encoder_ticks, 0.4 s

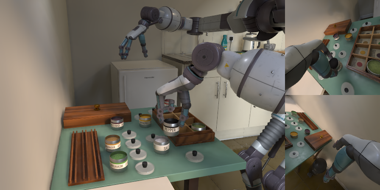R joints 83 81 -49 115 80 -62 14, 660 -417 1052, 0 0 -100, 94 34 1, 119, tips 21 -14 152, 30 130 154, 6 130 155. L joints 64 49 -40 118 58 -71 8, 667 165 896, 1 0 -100, -75 66 -1, 30, tips 21 -22 153, 22 -91 155, 9 -54 79. Torso joints 443. Base. Camera 940 857 1196, -23 -93 -28, -97 25 -1
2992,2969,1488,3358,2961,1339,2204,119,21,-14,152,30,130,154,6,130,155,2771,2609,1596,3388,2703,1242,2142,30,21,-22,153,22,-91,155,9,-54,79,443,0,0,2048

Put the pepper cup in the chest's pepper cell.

2992,2970,1489,3359,2961,1340,2204,119,21,-14,152,30,130,154,6,130,155,2796,2509,1540,3423,2613,1176,2225,15,22,-33,152,23,-80,154,9,-55,79,443,0,0,2048
